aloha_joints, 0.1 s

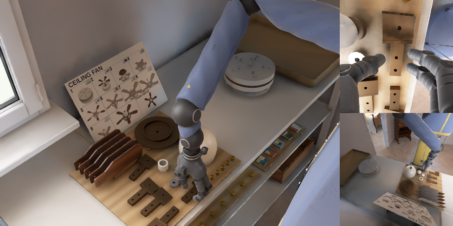R joints 91 14 -126 113 -56 -12 4, 556 7 840, -2 0 -100, -100 -1 2, 41, tips 0 -32 177, 15 31 178, -15 31 178. Torso joints 848. Base. Camera -21 677 1996, 53 -53 -66, -72 -69 -3
[1.586, 0.242, -2.205, 1.976, -0.972, -0.208, 0.077, 0.27, 0.000, -0.032, 0.177, 0.015, 0.031, 0.178, -0.015, 0.031, 0.178, 0.848, 0.000, 0.000, 0.000]

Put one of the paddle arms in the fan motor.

[1.578, 0.235, -2.221, 1.965, -0.953, -0.218, 0.072, 0.27, 0.000, -0.033, 0.177, 0.015, 0.031, 0.178, -0.015, 0.031, 0.178, 0.849, 0.000, 0.000, 0.000]
